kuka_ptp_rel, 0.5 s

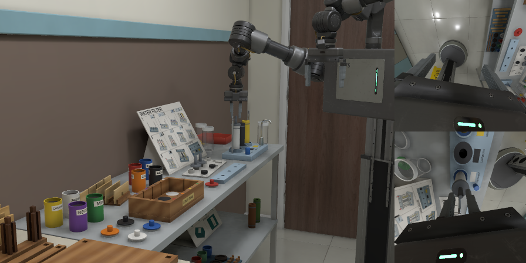R joints 115 19 97 123 64 12 -100, 259 -592 205, 0 0 -100, -73 68 0, 26. L joints 142 10 -116 105 -61 45 -160, 452 80 407, 0 0 -100, 26 -97 0, 110. Torso joints 804. Base. Camera 1800 1143 528, -59 -79 -17, -80 60 0

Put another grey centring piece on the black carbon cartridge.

R: PTP_REL {A1 2.14, A2 -9.49, A3 2.22, A4 -5.57, A5 0.53, A6 6.29, A7 14.53}
L: PTP_REL {A1 -0.22, A2 -0.24, A3 -0.06, A4 -0.19, A5 0.04, A6 -0.11, A7 0.02}
SET_torso({t1 1.3})
